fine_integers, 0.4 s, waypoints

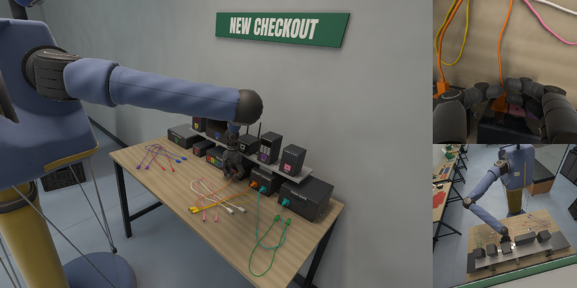R 758 -424 36, 4 -10 -99, -4 99 -10, 4, tips 0 -15 157, 15 8 159, -15 15 159. Base. Camera -146 -1050 787, 68 58 -45, 67 -74 6
75788,-42405,3610,-706,31015,-1588,364,0,-1506,15686,1517,766,15863,-1517,1451,15929,0,0,0

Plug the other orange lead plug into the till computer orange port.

75386,-41959,5010,-724,31030,-1589,4303,0,-3364,15888,1517,3087,16006,-1517,3082,16010,4,7,-1
